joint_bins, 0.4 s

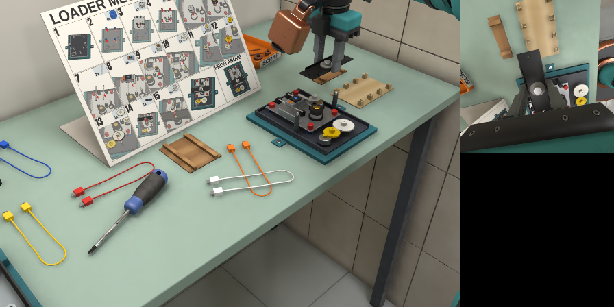R joints -26 0 101 -1 79 -115, 596 257 952, 1 -1 -100, -63 -78 0, 37. Base. Camera -414 302 1460, 79 13 -61, 16 -99 0

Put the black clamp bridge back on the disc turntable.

111 108 152 128 124 145 0 128 128 128
